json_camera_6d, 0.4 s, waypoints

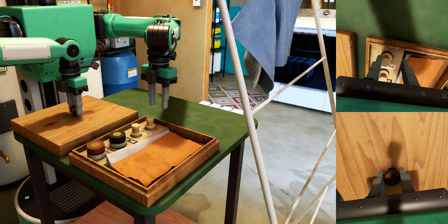R -319 -7 990, 1 93 38, 78 23 -58, 31. L -31 -28 924, -3 94 35, 79 23 -57, 40. Base. Camera 435, -1 -92 -39
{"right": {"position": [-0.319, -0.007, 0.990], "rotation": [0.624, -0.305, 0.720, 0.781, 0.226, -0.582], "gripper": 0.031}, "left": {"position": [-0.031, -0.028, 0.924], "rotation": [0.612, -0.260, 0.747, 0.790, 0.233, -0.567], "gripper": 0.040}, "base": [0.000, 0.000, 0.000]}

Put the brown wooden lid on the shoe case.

{"right": {"position": [-0.319, -0.008, 0.990], "rotation": [0.624, -0.307, 0.718, 0.781, 0.230, -0.580], "gripper": 0.000}, "left": {"position": [0.042, -0.059, 0.957], "rotation": [0.601, -0.117, 0.791, 0.790, 0.241, -0.564], "gripper": 0.040}, "base": [0.000, 0.000, 0.000]}
